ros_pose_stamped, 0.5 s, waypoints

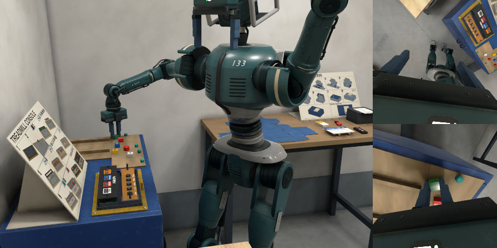R 201 -569 923, 0 0 -100, -100 10 0, 21. L 379 172 1385, 0 0 -100, 0 -100 0, 110. Base. Camera 1129 798 1472, -68 -67 -30, -70 72 -2
right_pose: {position: {x: 0.2013, y: -0.5690, z: 0.9231}, orientation: {x: -0.672, y: 0.741, z: 0.001, w: 0.000}}
right_gripper: {position: 0.0211}
left_pose: {position: {x: 0.3790, y: 0.1722, z: 1.3854}, orientation: {x: -1.000, y: 0.000, z: 0.000, w: 0.000}}
left_gripper: {position: 0.1100}
base: {forward: 0.0000, left: 0.0000, turn_left: 0.000}

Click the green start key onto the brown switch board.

right_pose: {position: {x: 0.2107, y: -0.5540, z: 0.9727}, orientation: {x: -0.716, y: 0.698, z: 0.000, w: 0.001}}
right_gripper: {position: 0.0003}
left_pose: {position: {x: 0.3792, y: 0.1721, z: 1.3849}, orientation: {x: -1.000, y: 0.000, z: 0.000, w: 0.000}}
base: {forward: -0.0002, left: 0.0002, turn_left: 0.000}
